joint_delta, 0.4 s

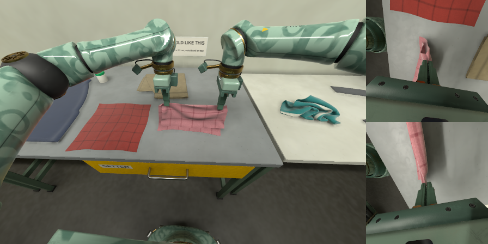R joints 121 19 -110 79 -97 100 -67, 555 -100 963, -8 0 -100, 100 2 -8, 2. L joints 106 22 -87 79 139 -121 10, 555 108 963, -10 -1 -100, 100 2 -10, 2. Torso joints 244. Base. Head 6 49. Camera 185 8 1275, 66 6 -75, 10 -100 0

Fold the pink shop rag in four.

R443438478342514517397498 L453443508353470492414498 B500500500
